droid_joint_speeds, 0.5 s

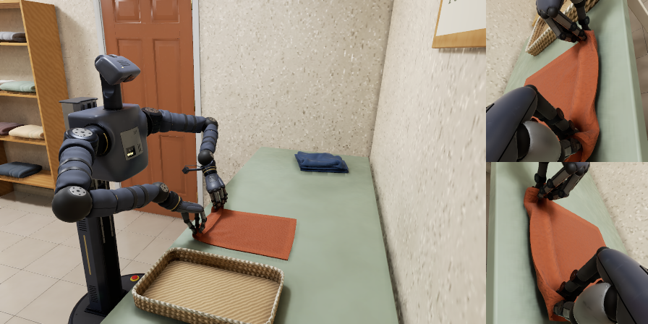R joints 71 56 -101 129 25 -44 42, 440 -108 41, 25 0 -97, 59 79 15, 2, tips 15 36 126, 21 53 126, 4 54 126, -12 47 122, -28 49 109. L joints 72 54 -100 126 34 -39 29, 445 96 41, 25 0 -97, -47 87 -13, 0, tips 16 -37 125, 21 -51 126, 5 -51 125, -12 -47 122, -28 -49 109. Torso joints 665. Base. Camera 893 -1121 691, -25 91 -33, 96 27 2

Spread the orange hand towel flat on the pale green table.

[-0.52, 0.07, 0.04, 0.21, -1.32, -0.22, 0.36, 1.00, 0.000, 0.000, 0.000, 0.000, 0.000, 0.000, 0.000, 0.000, 0.000, 0.000, 0.000, 0.000, 0.000, 0.000, 0.000, -0.60, 0.10, 0.18, 0.25, -1.31, -0.18, 0.35, 1.00, 0.000, 0.000, 0.000, 0.000, 0.000, 0.000, 0.000, 0.000, 0.000, 0.000, 0.000, 0.000, 0.000, 0.000, 0.000, -0.002, 0.000, 0.000, 0.000]
